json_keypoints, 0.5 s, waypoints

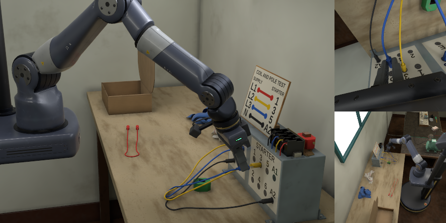R 567 -385 141, 38 1 -93, 2 100 2, 11. Base. Camera 93 -1364 643, 25 91 -32, 97 -26 1
{"arm": {"points": [521.4, -386.0, 251.9, 566.5, -400.5, 140.5, 567.2, -369.7, 141.1]}, "base": [0.0, 0.0, 0.000]}

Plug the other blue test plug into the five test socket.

{"arm": {"points": [548.6, -399.3, 239.9, 594.3, -409.1, 128.9, 594.8, -388.7, 129.1]}}
